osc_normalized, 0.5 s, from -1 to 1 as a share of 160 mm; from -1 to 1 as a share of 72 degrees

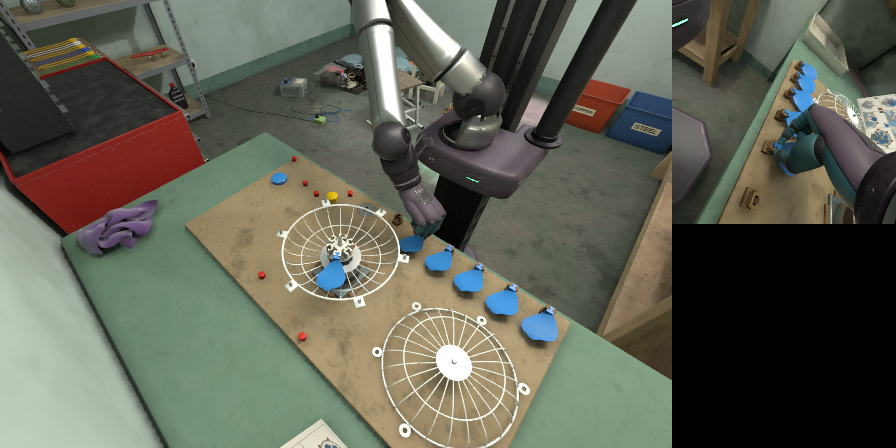R 328 69 51, 0 0 -100, 5 100 0, 2, tips 15 34 124, 17 57 125, 7 45 63, -10 43 56, -22 42 51. Base. Camera 796 263 626, -45 -48 -76, -70 71 -3

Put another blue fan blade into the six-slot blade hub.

[-0.002, -0.003, -0.001, 0.000, 0.000, 0.000, 0.64, -0.027, -0.172, 0.035, -0.027, 0.184, 0.039, 0.000, -0.019, 0.023, 0.001, -0.010, 0.032, -0.002, 0.000, 0.019, 0.000, 0.000, 0.000]
